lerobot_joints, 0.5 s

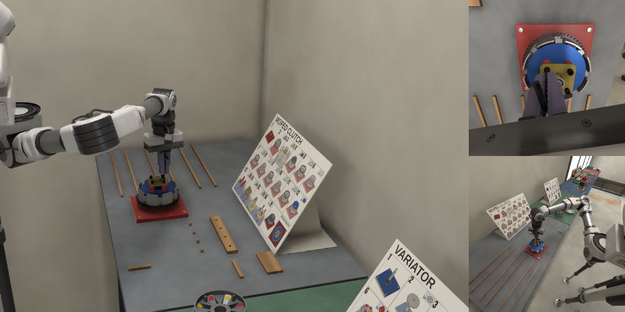R joints 62 109 -85 121 -70 85 137, 643 8 143, -1 -1 -100, -98 -21 1, 5. Torso joints 645. Base. Camera 347 -1602 903, 28 87 -40, 95 -30 3
{"j1.pos": 61.6, "j2.pos": 109.5, "j3.pos": -84.6, "j4.pos": 120.5, "j5.pos": -70.2, "j6.pos": 85.4, "j7.pos": 136.6, "grip.pos": 4, "t1.pos": 644.5, "forward.pos": 0.0, "left.pos": 0.0, "turn_left.pos": 0.0}

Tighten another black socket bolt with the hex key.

{"j1.pos": 61.9, "j2.pos": 108.5, "j3.pos": -82.4, "j4.pos": 120.1, "j5.pos": -70.1, "j6.pos": 87.2, "j7.pos": 125.5, "grip.pos": 0, "t1.pos": 644.5, "forward.pos": 0.2, "left.pos": 0.0, "turn_left.pos": 0.0}
